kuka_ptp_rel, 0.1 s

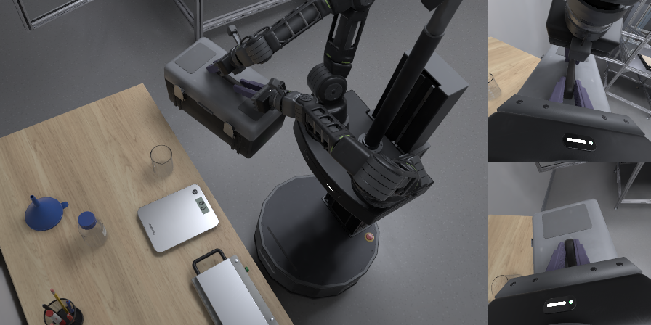R joints 17 -23 13 133 -60 63 91, 357 -434 1132, 20 -61 -77, -95 -32 0, 22. L joints -6 43 61 126 39 -28 102, 319 -323 1130, 29 -88 -38, -95 -32 1, 22. Torso joints 585. Camera 890 469 2283, -32 -40 -86, -85 52 8

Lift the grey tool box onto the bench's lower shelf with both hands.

R: PTP_REL {A1 0.18, A2 -0.10, A3 0.21, A4 -0.12, A5 0.19, A6 0.08, A7 -0.20}
R: GRIP(0.2)
L: PTP_REL {A1 0.09, A2 -0.14, A3 0.18, A4 -0.27, A5 0.85, A6 0.46, A7 -0.60}
L: GRIP(0.4)
SET_torso({t1 -5.0})
